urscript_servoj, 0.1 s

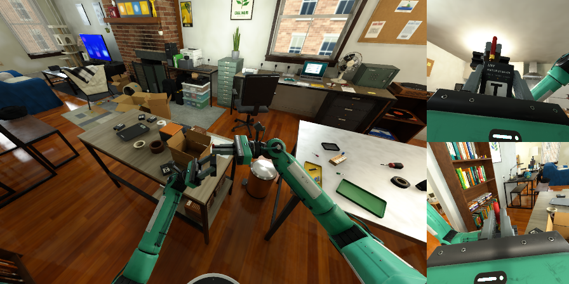R joints 33 30 -32 113 -69 52 -51, 516 -8 355, -1 100 0, 100 1 0, 9. L joints 10 3 -16 97 -44 68 -89, 502 6 301, -2 -74 68, -100 1 -1, 54. Torso joints 659. Base. Head 0 40. Camera 139 -1 709, 76 0 -65, 0 -100 0
servoj([0.5748, 0.5150, -0.5582, 1.9695, -1.2090, 0.9147, -0.8820]) # right
rq_move(234) # right
servoj([0.1723, 0.0495, -0.2843, 1.7008, -0.7725, 1.1831, -1.5603]) # left
rq_move(129) # left
set_torso([0.659])
set_base([0.000, 0.000, 0.0000])
set_head([-0.0014, 0.6983])

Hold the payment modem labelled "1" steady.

servoj([0.5401, 0.5545, -0.5789, 2.0587, -1.3549, 0.7658, -0.7631]) # right
rq_move(237) # right
servoj([0.1710, 0.0487, -0.2865, 1.7050, -0.7773, 1.1724, -1.5561]) # left
rq_move(152) # left
set_base([0.000, 0.000, -0.0002])
set_head([0.0011, 0.6983])
